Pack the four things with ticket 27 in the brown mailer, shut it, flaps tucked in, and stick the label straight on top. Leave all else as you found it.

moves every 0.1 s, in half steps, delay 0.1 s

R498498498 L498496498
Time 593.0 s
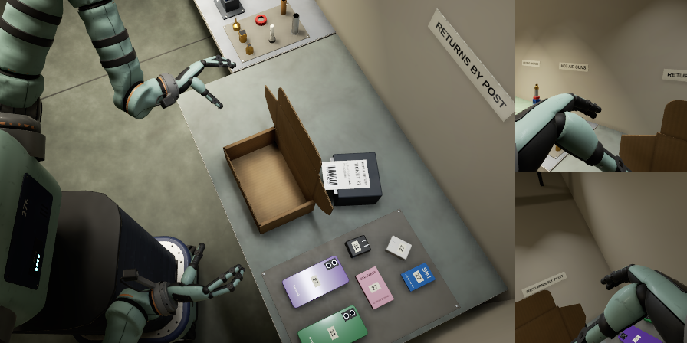C567 R474699288556510582580468450081t513490603i518589604m503590605e401732203 L475693386585552490471528408080t513510603i518411604m503411605e407620405

L498496500
L498494504494496496500
R498496500 L497490510484492491500e492504508
L495486516475488485500e485504513
L495482522465484478500e481506519
L492480530453480474500e475510523
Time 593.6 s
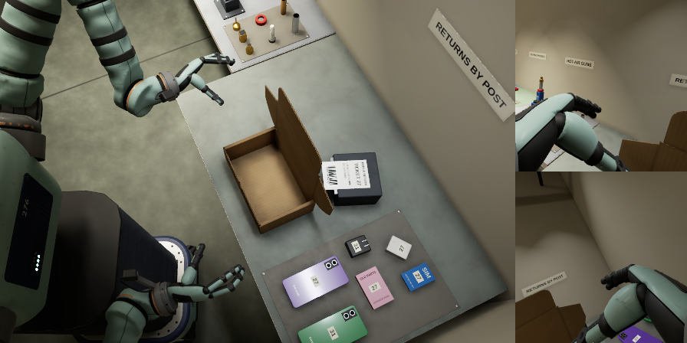C567 R474699288556510582580468450081t513490603i518589604m503590605e401732203 L475691388588545489478519404080t513510603i518411604m503411605e405621407

L490480536444474467500e469514528
L486480541436470461500e464520530
L484482545428466456500e460526534
L480486549420462450500e460532536
L475494551413460444500e456540540
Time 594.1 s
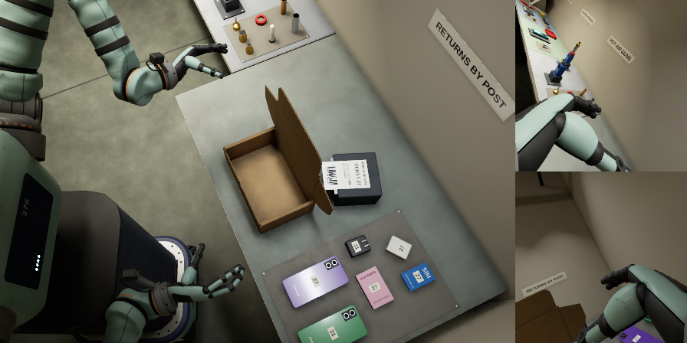C567 R474699288556510582580468450081t513490603i518589604m503590605e401732203 L472685399600509498501466406080t513510603i518411604m503411605e395625415

L471504551405456441500e454546538
L470514547399454437500e456552534
L470526537395450435500
L471538527391448432500e462570530
L473548513387446432500e463584528
